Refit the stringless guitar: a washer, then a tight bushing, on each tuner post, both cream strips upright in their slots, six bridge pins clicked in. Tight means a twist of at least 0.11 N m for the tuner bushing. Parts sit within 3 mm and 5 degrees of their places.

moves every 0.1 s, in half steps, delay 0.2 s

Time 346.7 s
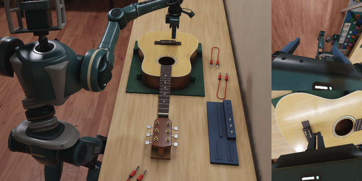C540 R546736649500600499490499401006e477696621 L356692646499600500596501472110e301661601

R491510520
hold
R500500500
hold
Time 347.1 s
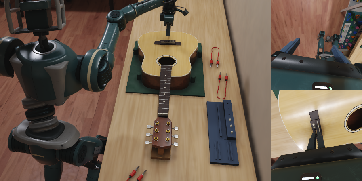C540 R542738656500600500490500401006e477697622 L356692646499600500596501472110e301661601

hold
R501508504
R501514508e502500500
R503514506
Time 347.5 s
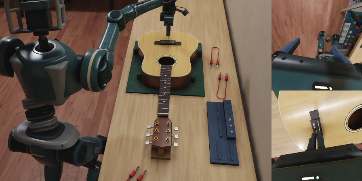C540 R542739657500600500490500401006e477698622 L356692646499600500596501472110e301661601

R502510502
R500510500
R500510500
R500510500
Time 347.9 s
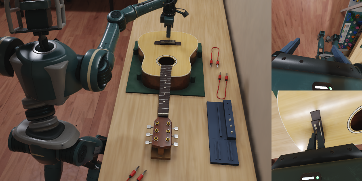C540 R542742657500600500490500401006e477698622 L356692646499600500596501472110e301661601

R500510500
hold
R500502500
hold
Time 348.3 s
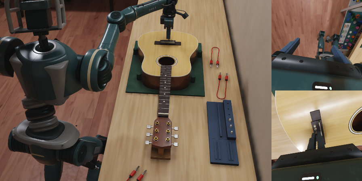C540 R542744657500600500490500401006e477699622 L356692646499600500596501472110e301661601

hold
R500506500
R498512500
R498516500
R500518500
R500516500
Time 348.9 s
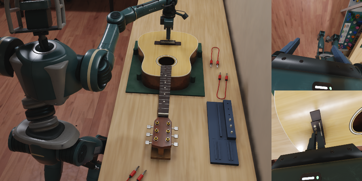C540 R542745657500600500490500401006e476700623 L356692646499600500596501472110e301661601

R500514500
R500514500
R500516500
hold
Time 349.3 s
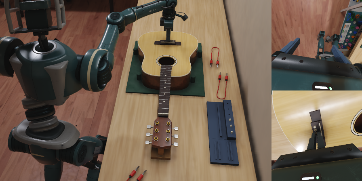C540 R542746657500600500490500401006e476701623 L356692646499600500596501472110e301661601

hold
R500516500
R500518500
R500518500
R500514500
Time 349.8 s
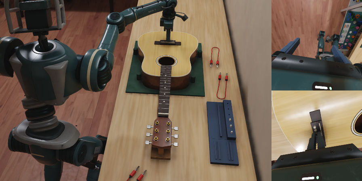C540 R542747657500600500490500401006e476701623 L356692646499600500596501472110e301661601

R500512500
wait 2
R500508500
R500502500
R500498500
R500496500
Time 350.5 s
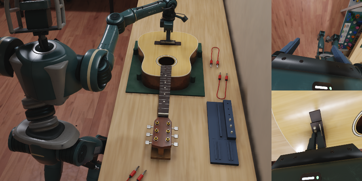C540 R542748657500600500490500401006e476701623 L356692646499600500596501472110e301661601

hold
hold
R500496500502500500509
R500498500
R500496500500500500509
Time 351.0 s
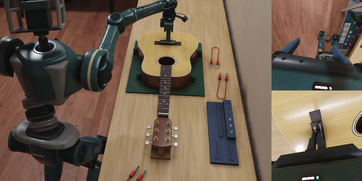C540 R542748657500600500490500401007e476701623 L356692646499600500596501472110e301661601

R500492500500500500509
R500490500
R500488500500500498509
R500490500500500498509
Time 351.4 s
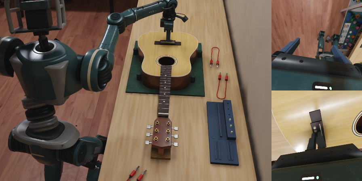C540 R542748657499600500490500401008e476701623 L356692646499600500596501472110e301661601

R500496500500500500510
R500500498500500502508
R500498498
R500492500
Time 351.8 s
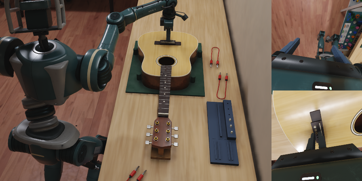C540 R542746657500600500490500401018e476700623 L356692646499600500596501472110e301661601

R500490500
R500494500
hold
hold
